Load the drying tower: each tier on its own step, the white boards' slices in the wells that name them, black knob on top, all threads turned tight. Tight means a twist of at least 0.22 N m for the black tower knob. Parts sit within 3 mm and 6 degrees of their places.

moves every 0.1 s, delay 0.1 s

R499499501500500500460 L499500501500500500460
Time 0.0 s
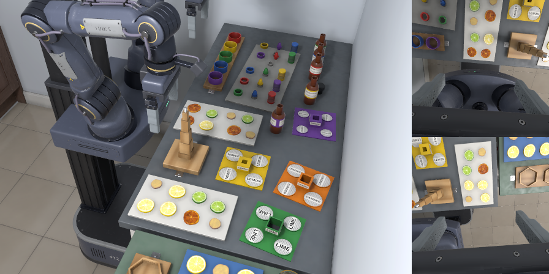C544 R478665437500600500471500404110e411623473 L497665536500600500471500404110e464620606

R504505500500500499460 L502506501500500500460
R511514499499501497460 L508516501500500500460
R521524497498501496500 L515529500
R529533495498502494460 L520540500500499500500
R533537494498502492468 L523545500500499500460
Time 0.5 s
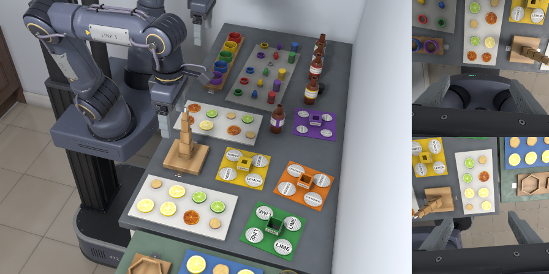C544 R485673436505600498470500404079e412623472 L502675536500600501471501404087e465620605

R533538494497502490500 L524547500499499499471
R533538494496502489500 L524547500499499499500
R534538494496503489500 L524547500
R533538494496503489500 L524546499500499500500
R533538494496503489500 L524546500
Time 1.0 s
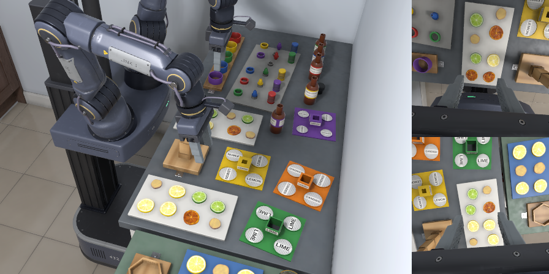C544 R504694432522597492466500406054e419624468 L516701535500600501473500404051e471621598

R533537494496503489500 L524546500499499499500
R534538494495502489500 L526547500499498499500
R534538494495502489500 L526546500
R534538495495503489500 L526545500
R533538494495503489500 L526545499
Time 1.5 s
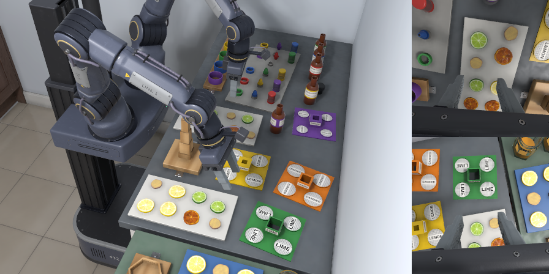C544 R522715428539590483461500408054e431628462 L530726535500600500475500403051e483626586

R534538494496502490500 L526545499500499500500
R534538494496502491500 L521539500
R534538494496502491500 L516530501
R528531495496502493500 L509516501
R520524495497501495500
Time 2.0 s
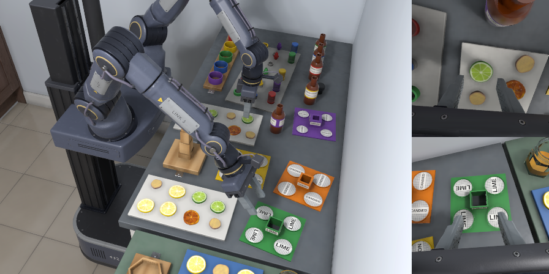C544 R540737424553581475457500410054e451636458 L541747534499600500476500403051e498636575

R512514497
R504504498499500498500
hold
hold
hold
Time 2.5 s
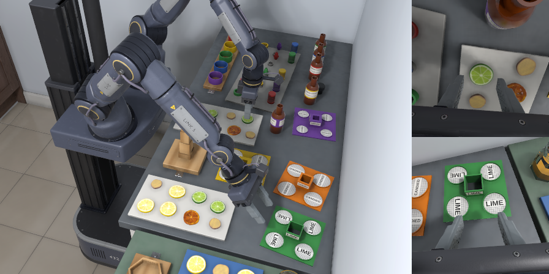C544 R545742422556578473457500410054e461640459 L541748534500600500476500403051e499637575

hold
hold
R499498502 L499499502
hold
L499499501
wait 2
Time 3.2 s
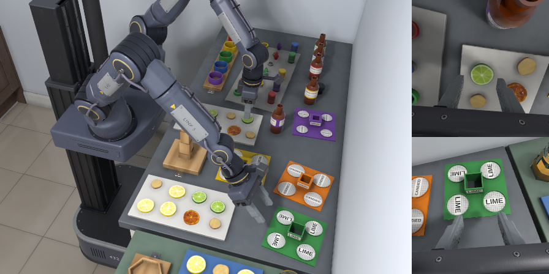C544 R545742423556579473457500410054e460640459 L541747534500600500476500403051e499637575

R503496500
R510491498
R520491495
R528497493
R528504493
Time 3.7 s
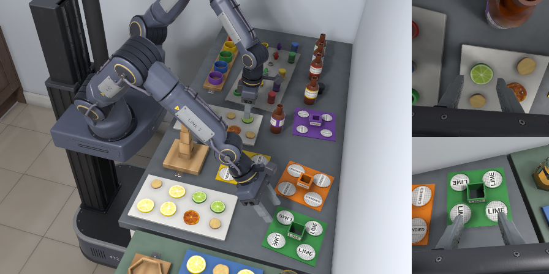C544 R551739421556579473457500410054e461642457 L541747534500600500476500403051e498637575

R522507494500499500500
R512506496
hold
hold
hold
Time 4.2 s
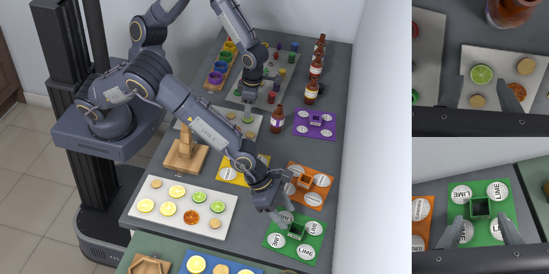C544 R560742418556579474458500409054e467649454 L541747534500600500476500403051e498637575

hold
R503507499
R507516498
R510521496
R511519495500500500493
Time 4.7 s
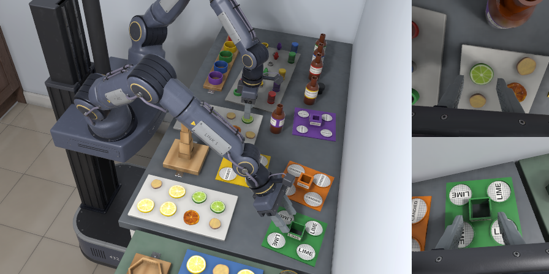C544 R562747418556579474458500409054e470651453 L541747534500600500476500403051e498637575

R509515496
R507510498
R503505499
R500501501
hold
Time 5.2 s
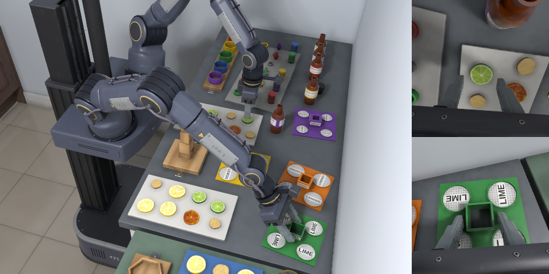C544 R566753415556579474458500409054e475658451 L541747534500600500476500403051e498637575

hold
hold
R499499501500500500460
R499499501500501500460
R499499501500501500490
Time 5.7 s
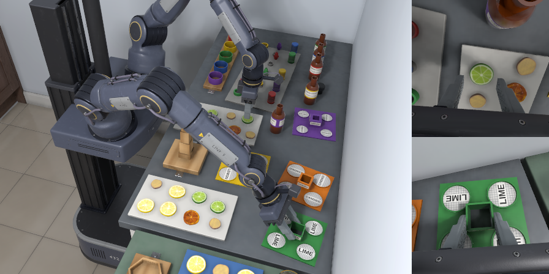C544 R566753416556579474457500410040e475658452 L541747534500600500476500403051e498637575

R500499501500500500490
R499497501500500500490
R498489503500501500500
R496480506500503500500
R489471516499507500500
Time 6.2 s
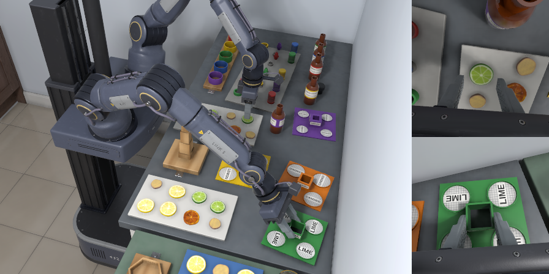C544 R565751416555579473456500410040e474657453 L541747534500600500476500403051e498637575

R481466524499511500500
R476463529500513500500
R473463529500515500500
R471464529499516500500e486470549
R471464529499517500500
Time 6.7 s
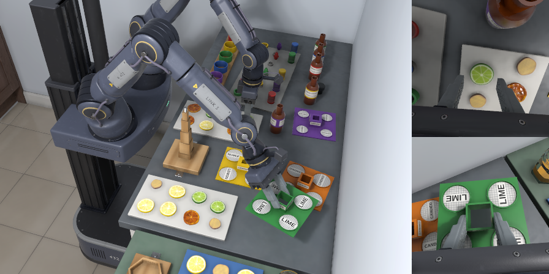C544 R554733429548579461437500422040e471639474 L541747534500600500476500403051e498637575

R471466527500518500500
R470466528500519500500
R470468528500519500500
R471470526500518500500
R470471526500518500500
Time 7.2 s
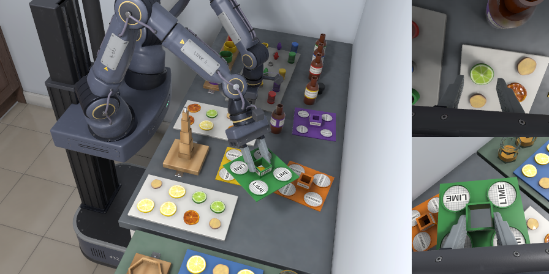C544 R539716444533579448415501447040e459627495 L541747534500600500476500403051e498637575

R469471527499518501500
R469473527499518501500
R468474528500519500500
R467474528500519500500
R466476528499518501500
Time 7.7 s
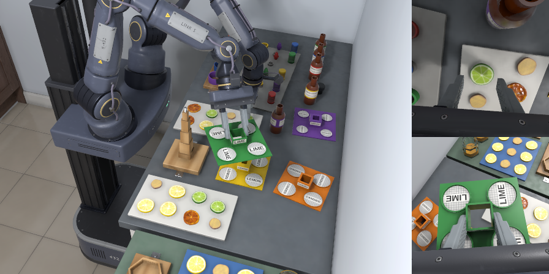C544 R522701459514579440402501478040e445622506 L541747534500600500476500403051e499637575

R465478530499517501500
R462481533500518500500
R461485533500517500500
R461490533500516501500
R460497533500515501500
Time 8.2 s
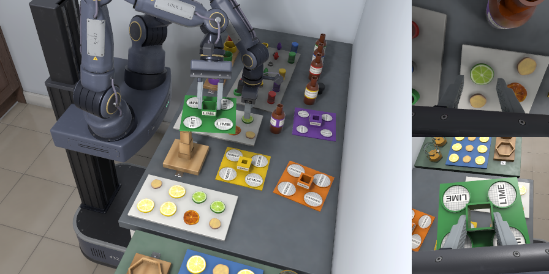C544 R503692475495579439400501510040e433620511 L541747534500600500476500403051e499637575

R462504532499514500500
R471509524499511500500
R481512516500507501500
R490508508
R496503503500501500500
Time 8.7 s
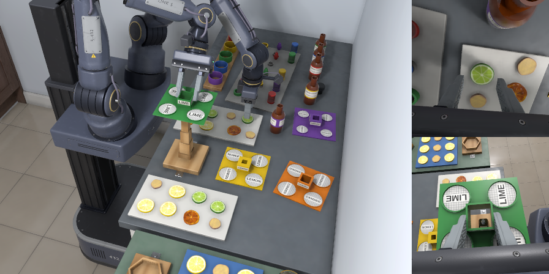C544 R489696488482579441404500529040e427620515 L541747534500600500476500403051e499637575

hold
hold
R500510500
R500522500
R499533500
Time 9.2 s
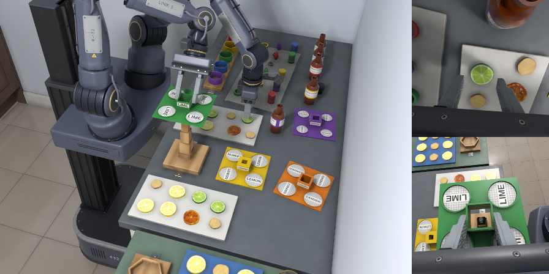C544 R488699488482579441404500529040e427620517 L541747534500600500476500403051e499637575

R499540500
R499542500
R499543501
R499539501
R499535501
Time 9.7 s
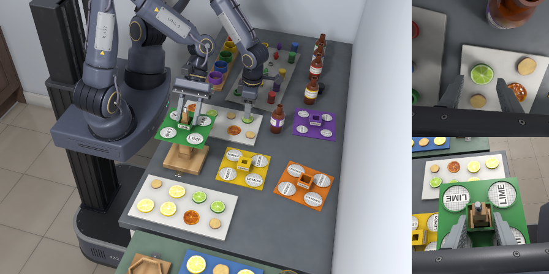C544 R488721488482578441404500529040e438624526 L541747534500600500476500403051e499637575

R499524500
R498515500
R498510500
R499510500
hold
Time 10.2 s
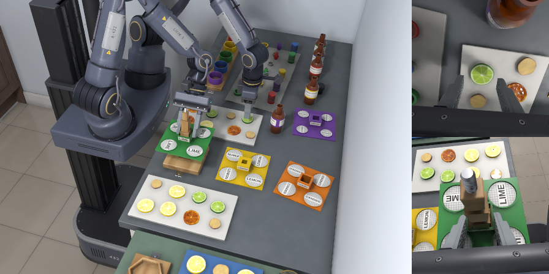C544 R488733488482579441404500529040e446629532 L541747534500600500476500403051e499637575

R499501500
hold
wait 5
R499507500500500500507
R499515500
R499518499
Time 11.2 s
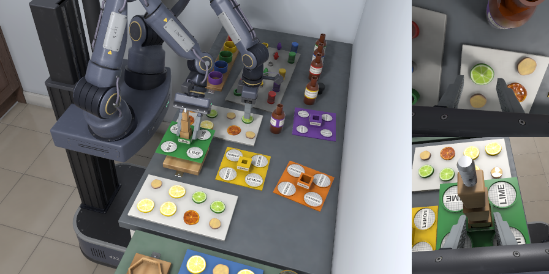C544 R488735488482579441404500529040e448630534 L541747534500600500476500403051e499637575

R499517500
R499515500
R499510500500500500513
R499505500
hold
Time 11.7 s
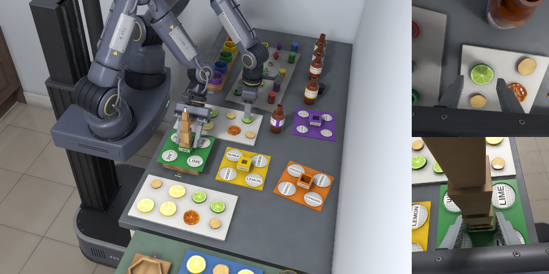C544 R488743488482579441404500529053e454635537 L541747534500600500476500403051e499637575

hold
R499498501
R501490506501499499500
R504481513502498499500
R509471520504494499500
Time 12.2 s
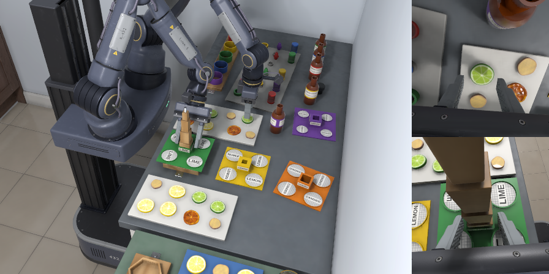C544 R489742489483579441404500529053e453634537 L541748534500600500476500403051e499637575

R514464524506490499500
R521462522508487499500
R528466515508486499500
R533476502509486499500
R535487488509486500500 L499501500
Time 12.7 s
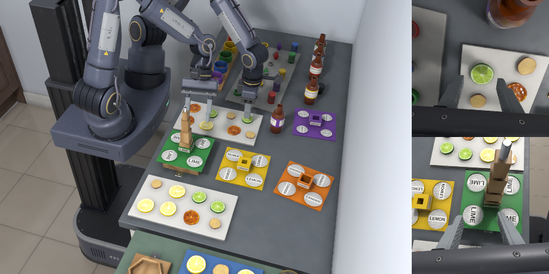C544 R499725500495586449400500510053e441625526 L541747534500600500476500403051e499637575

R533500474509485500500 L499508499500499499500
R527510467509485500500 L499515499500499499497
R520515463510485501500 L499517499
R515518461510484502500 L499514499
R511519460510484502500 L499507500
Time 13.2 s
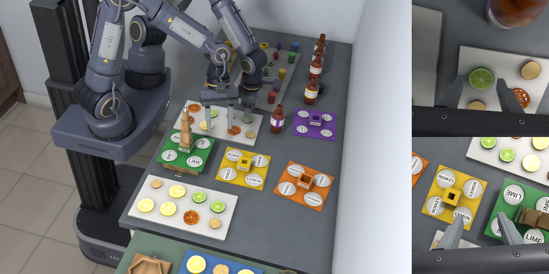C544 R515725486506594465402499482053e449623509 L541753534501600500476500403051e500639572

R508519460509484502500
R504519458509484503500 L499499500499500500497
R502520456509484504500
R498521454509484505500 L499499500500500500497
R494521454508485505500
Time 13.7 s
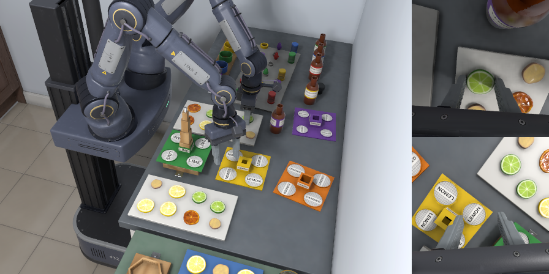C544 R519736463508599485411500454053e457627486 L541755534501600499477499403045e501640572

R490519454507486505500 L499499501500500500497
R487516456506487504500
R486513465505490503500
R487509477503494503500 L499500500500500500497
R492504489501497502500
